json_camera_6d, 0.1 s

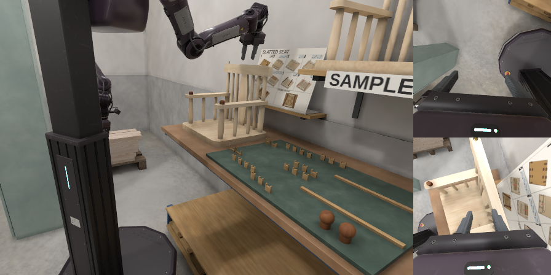R 209 -407 1168, -10 71 70, 95 -15 29, 44. L -544 10 1175, -24 89 40, 71 44 -55, 110. Base. Camera 1162, 3 -95 -32
{"right": {"position": [0.209, -0.407, 1.168], "rotation": [-0.308, -0.688, 0.657, 0.946, -0.149, 0.288], "gripper": 0.044}, "left": {"position": [-0.544, 0.010, 1.175], "rotation": [0.666, -0.150, 0.731, 0.707, 0.439, -0.554], "gripper": 0.110}, "base": [0.000, 0.000, 0.000]}

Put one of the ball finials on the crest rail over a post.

{"right": {"position": [0.204, -0.372, 1.132], "rotation": [-0.245, -0.645, 0.724, 0.969, -0.146, 0.198], "gripper": 0.044}, "left": {"position": [-0.544, 0.010, 1.175], "rotation": [0.666, -0.150, 0.731, 0.707, 0.439, -0.554], "gripper": 0.110}, "base": [0.000, 0.000, 0.000]}
